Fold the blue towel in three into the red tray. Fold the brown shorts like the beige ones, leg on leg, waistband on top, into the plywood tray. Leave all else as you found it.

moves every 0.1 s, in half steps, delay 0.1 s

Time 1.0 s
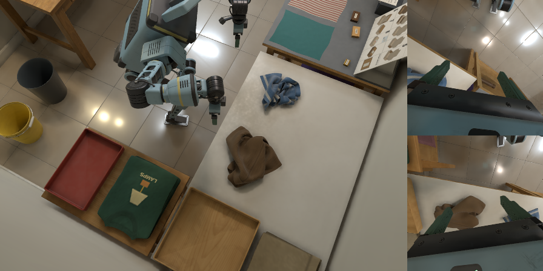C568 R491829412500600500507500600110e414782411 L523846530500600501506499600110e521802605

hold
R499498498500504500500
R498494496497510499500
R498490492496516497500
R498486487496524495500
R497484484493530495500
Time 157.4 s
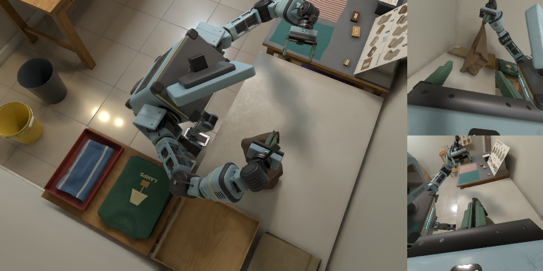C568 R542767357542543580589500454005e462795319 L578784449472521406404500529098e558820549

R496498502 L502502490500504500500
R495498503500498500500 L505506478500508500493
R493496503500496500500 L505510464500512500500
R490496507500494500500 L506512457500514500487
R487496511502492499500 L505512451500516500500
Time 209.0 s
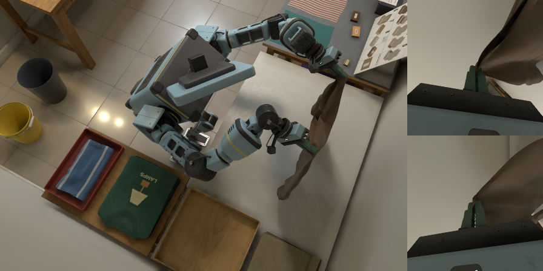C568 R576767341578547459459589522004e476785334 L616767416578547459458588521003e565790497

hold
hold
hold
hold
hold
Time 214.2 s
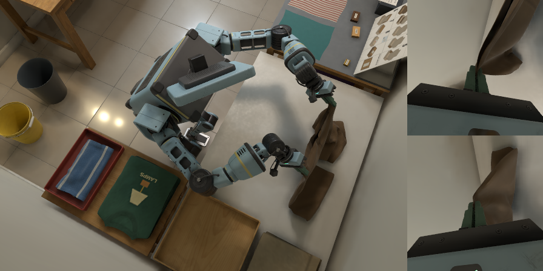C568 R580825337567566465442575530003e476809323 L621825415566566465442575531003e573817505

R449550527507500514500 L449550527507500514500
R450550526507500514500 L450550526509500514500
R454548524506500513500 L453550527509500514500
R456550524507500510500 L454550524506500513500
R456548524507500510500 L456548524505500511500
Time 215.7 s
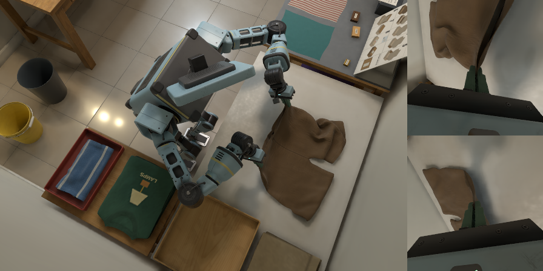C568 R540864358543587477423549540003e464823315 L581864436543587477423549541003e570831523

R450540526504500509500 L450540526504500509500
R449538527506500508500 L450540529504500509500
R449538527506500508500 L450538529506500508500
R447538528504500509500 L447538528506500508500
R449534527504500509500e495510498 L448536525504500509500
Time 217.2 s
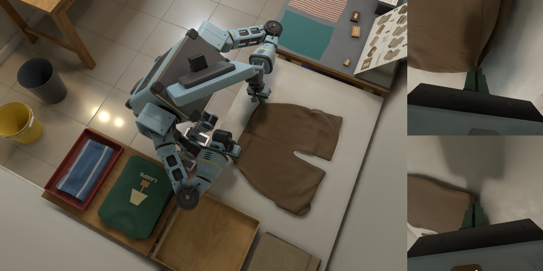C568 R515882372530594484417534544003e460831313 L556882449530594484417534544003e567839530

hold
hold
hold
hold
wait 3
R495488503503500505500 L493490503503500505500
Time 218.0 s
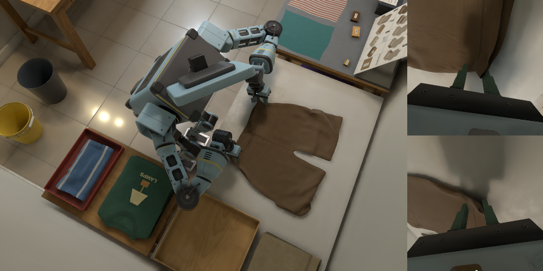C568 R515882372530594484417534544033e460831313 L556882449530594484417534544033e567839529

R487474506505500511503 L487476506505500511503
R482462509507500514500 L484464508509500514500
R481456511511502519504 L481458511511502519500
R486458509511510519500 L487456506510510517500
R493466508509520514500 L496460500511518513503e507472488
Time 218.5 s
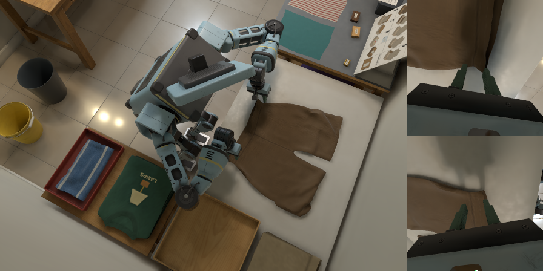C568 R511873374518598491414520547037e461826313 L552873451518598490414520547036e568834527

R500472509509526509500 L504466489509526509500e508474485
R504474509508530507504 L510468480508530507500
R508476512505532506500e520478508 L516470472508532507500
R510478515505532506500e524480513 L520472468505532506503e509478469
R511482519508532507500 L523476465505532506500e509476463
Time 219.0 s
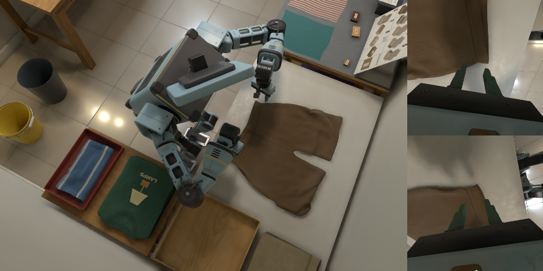C568 R511866376508600494429510569041e466821316 L554864446507600495429509570042e571828520

R512484521507532505503 L524480462507532505500e509474458
R512488521505530506500 L523486460507532505500e508482456
R510492522505530506500 L523490460507530505500e507482459
R513496523504532505500 L524496462504530503500e504486462
R515500522503532501500 L523498460501532502503e503494465
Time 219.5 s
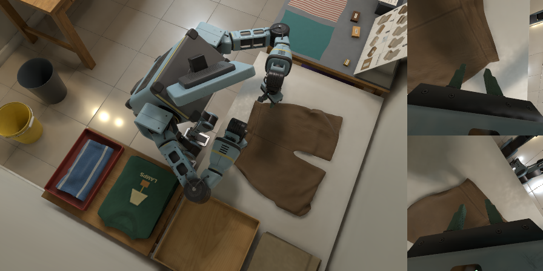C568 R514862382501600499452501588044e473819320 L561860436500600500452500588042e573822509

R517502521502530499500 L524502457500532500500e502490463
R518502523502530499503 L523502456500530500503e500478464
R518500524500530500500 L524502453499530498500e500482462
R519502526500530500500 L526504452499530498500
R519506526500532500500 L525506450500530500500
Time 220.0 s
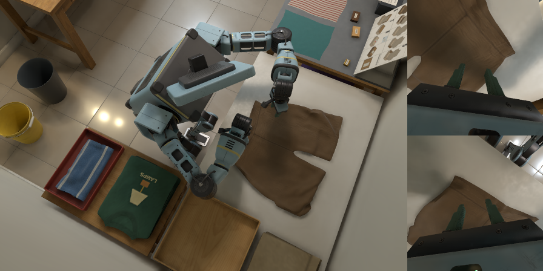C568 R519862389500600500480500598047e480819324 L567860423500600500481500598046e573819498

R522506527500532500500 L525506446500532500500
R523506529500530500500 L526508443499532498500
R522508532500530500500 L526512443499530498503
R525512533501530497500 L527514440499530498500
R527514533501530497500 L528516438500532500500
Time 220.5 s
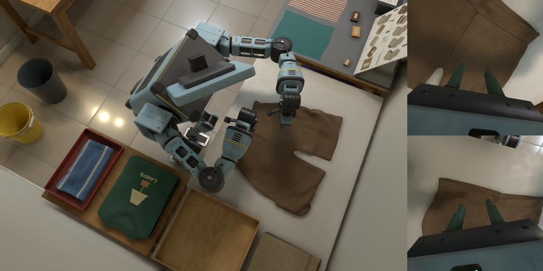C568 R526864397500600500511500599047e488819331 L574863408500600500510500599049e571820482

R527514533500530500500 L529520435500532500500
R526516536500530500503e530500534 L529522435499530498500
R525518534500530500500e526500532 L527522436499528498500
R524518531500526500500e522504527 L525522441499526498500
R521516525502520499500 L519520453499520498500
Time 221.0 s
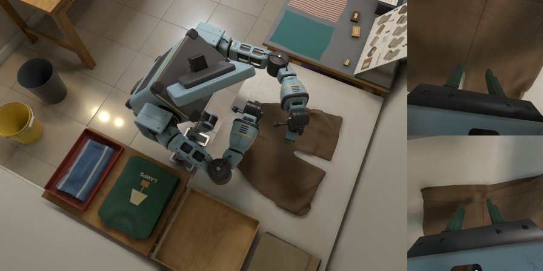C568 R533869406500600500539501592050e496820340 L582868391499600501538500592049e564822463

R513512518501514497500 L513514467499514498500
R506506508 L507508483499508498500
hold
R500500500500500500500
hold
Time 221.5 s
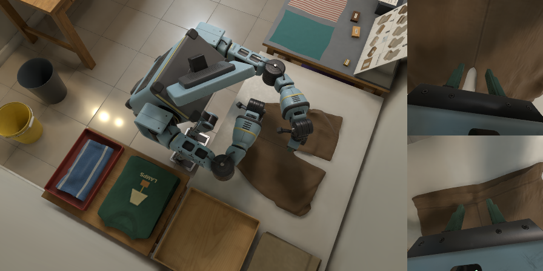C568 R536871410501600500546500589050e498820343 L584871385500600500547500588049e560822457

hold
R500504500 L500504500
R502512499 L500512500
R502520499 L502520499
R503524496 L504526498
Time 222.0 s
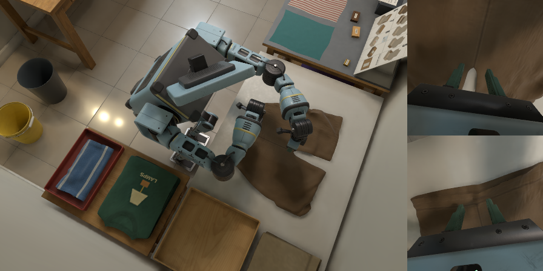C568 R536874410500600500546500589050e498822342 L585873385500600500547500588049e561823458

R503528496 L502530499
R503532496 L503532501
R504532498 L504532500
R504530498 L504532498
R502528499 L502530499
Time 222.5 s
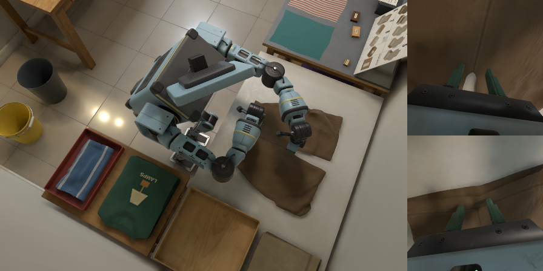C568 R537882409500600500546500589050e497827342 L586882384500600500547500588049e560828457

R501528497 L502528499
R503522496 L503522501
R501514497500500500497 L502514499
R502506499500500500496 L502506499
R502506499500500500510
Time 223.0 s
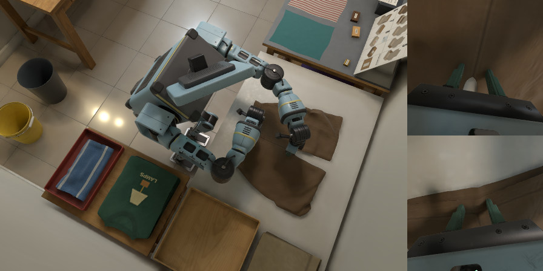C568 R537886408501600500547500588046e497829342 L586887384500600500547500588049e560830457

R500506500500500500503
hold
hold
hold
hold
R500506500498500501494 L500504500500500500494
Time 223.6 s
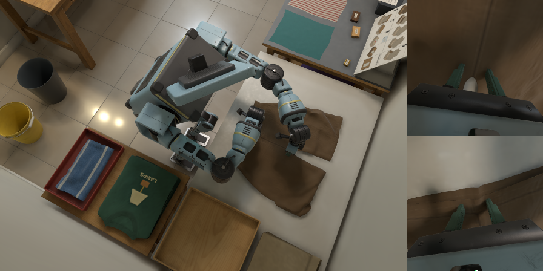C568 R537886408501600500547499588050e497829342 L586887384500600500547500588049e560830457

hold
hold
R499506498
R499506498501500502496 L502502499501500502496
hold
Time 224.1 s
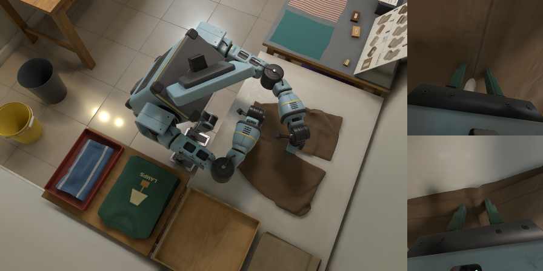C568 R537886408500600500547500588040e497829342 L586887384500600501547499588040e559830456

hold
R500506500500500500494 L500504500498500501495
hold
L500504500500500500500
R499506498500500500496 L500504500500500500496
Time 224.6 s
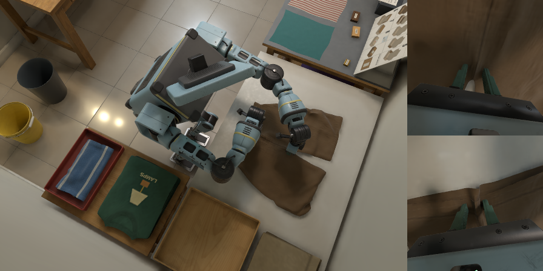C568 R537886408500600500547500588034e497830342 L586887384500600500547500588035e560830457

hold
hold
R500506500498498501495 L500504500500500500495
Re504494505
hold
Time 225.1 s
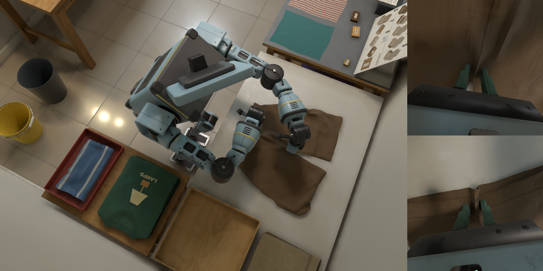C568 R537886408500600500546500589026e497829342 L586887384500600500547500588026e560830457

hold
hold
R498506501500500500496 L500502500500500500496
hold
hold
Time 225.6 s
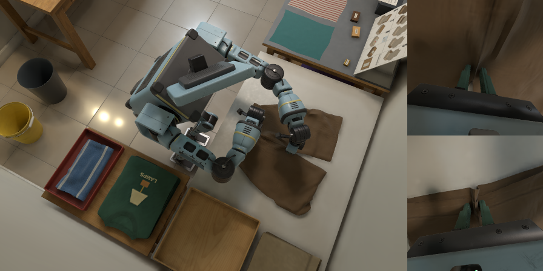C568 R537886408501600500546500589022e497828342 L586887384500600500547500588023e560831457

hold
R499506498500500500495 L503504501500500500495
hold
L500502500
hold
R500506500499500503495 L502504499500500500495
hold
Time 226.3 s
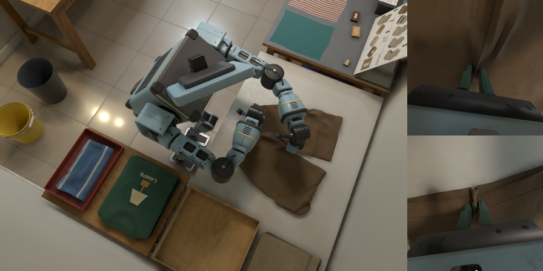C568 R537886408501600500546500589014e497829342 L586887384500600500547500588013e560831457

hold
R497506499500500500500
R497506499500500500493 L500502500500500500494
R499508498500500500493 L500502500500500500494
R499508498
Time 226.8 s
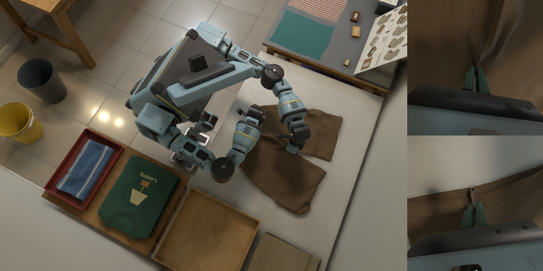C568 R537886408501600500547499588006e497829342 L586887384500600499547500588006e560831457

hold
hold
L500504500503500501490
hold
L500502500500500500500
hold
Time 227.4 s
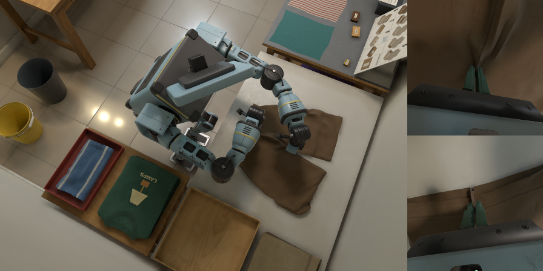C568 R537886408501600500547499588006e497829342 L586887384500600500547500588005e560831457

hold
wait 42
R499496498 L502492499
R500484500 L502480499
R501466502500498500490 L500462500500498500500
R501450502 L501450502
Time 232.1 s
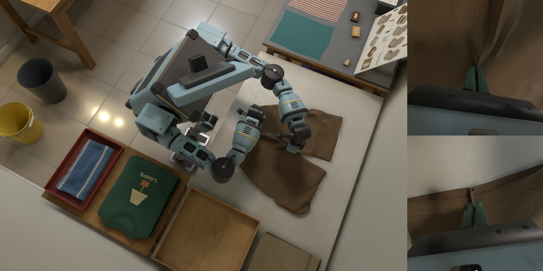C568 R537884408500600500547500588006e497828342 L586885384500600500547500588005e560830457

R498440501 L501442502
R500438500 L500440500
R500438500e499458503 L500438500502498499500
R500436500499496503500e501460506 L500438500
R499436498498492501500e502466508 L501436502498494501500
